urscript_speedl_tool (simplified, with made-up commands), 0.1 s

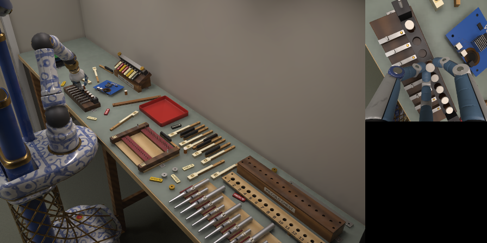R -625 1076 1952, 2 92 40, 96 9 -25, 11, tips 0 -9 146, 20 11 149, -8 5 146. Base. Camera 1153, -1 57 82, 100 2 0

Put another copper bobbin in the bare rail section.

speedl(in_tool([-0.002, 0.007, 0.001, 0.16, 0.34, 0.03]), a=5)
rq_move(255)
set_thumb([0.000, 0.000, 0.000])
set_index([0.000, 0.000, 0.000])
set_middle([0.000, 0.000, 0.000])
set_base([0.000, 0.000, 0.00])
